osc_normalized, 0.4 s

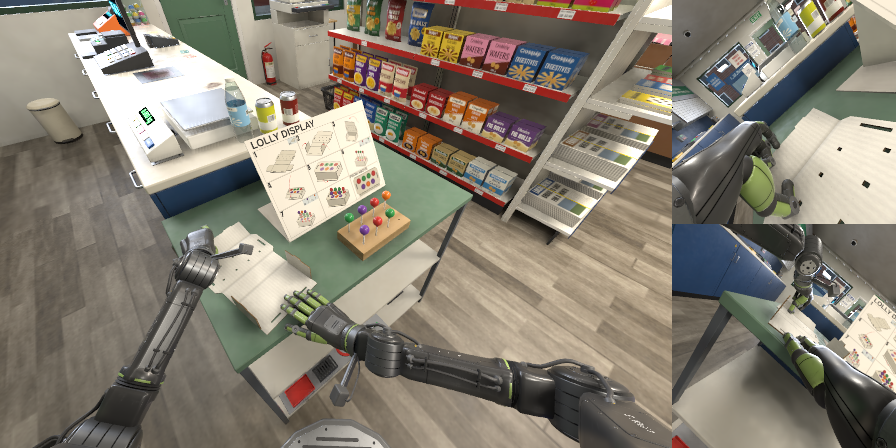R 357 63 731, 22 30 -93, 55 75 37, 30, tips 55 104 75, 26 143 97, 4 154 102, -18 144 97, -40 123 85. L 551 357 795, 33 19 -93, -81 -44 -38, 30, tips 15 -18 107, 15 -83 109, 6 -43 75, -10 -40 66, -22 -39 60. Base. Camera 99 3 1382, 70 2 -72, 2 -100 0

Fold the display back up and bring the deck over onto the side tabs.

[0.000, 0.001, 0.002, 0.000, 0.000, 0.000, 0.68, 0.000, 0.000, 0.000, 0.000, 0.000, 0.000, 0.003, -0.006, 0.000, 0.004, -0.013, 0.009, 0.000, 0.000, 0.000, -0.064, -0.058, 0.158, -0.060, 0.141, -0.110, 0.54, 0.002, -0.029, -0.008, -0.009, -0.033, 0.019, 0.000, 0.000, -0.019, 0.000, 0.000, -0.016, 0.005, 0.000, -0.017, 0.000, 0.000, 0.000]
